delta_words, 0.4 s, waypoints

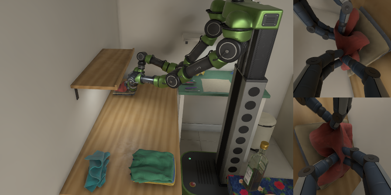R -152 793 1622, -72 69 -8, -69 -69 22, 2, tips 0 -13 144, 12 6 146, -12 6 146. L -165 796 1545, -40 36 84, 25 93 -28, 0, tips 0 8 146, 12 -6 147, -12 -6 147. Base. Camera 891, 0 51 86, 100 1 0

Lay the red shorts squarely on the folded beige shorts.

R right 13 down 15 near 3 tipaway 2 ccw 1 tipright 4 close 1t500522489i500481490m500483491 L right 12 down 15 near 4t500473485i500520490m500522489 B500500500
